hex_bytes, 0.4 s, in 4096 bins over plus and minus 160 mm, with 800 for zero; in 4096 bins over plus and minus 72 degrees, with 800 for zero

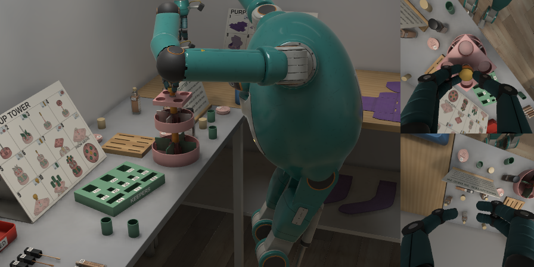R -84 606 2126, 1 100 0, -3 0 -100, 30, tips 0 -24 130, 12 23 131, -12 23 131. L -113 659 1771, 0 100 0, 39 0 -92, 18, tips 0 18 145, 12 -17 146, -12 -17 147. Base. Camera 914, -2 42 91, 100 4 0

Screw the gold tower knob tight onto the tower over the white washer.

800800800800800800C47800800800800800800800800800800800800800800800CAA8009318738007008578006FE851800800800
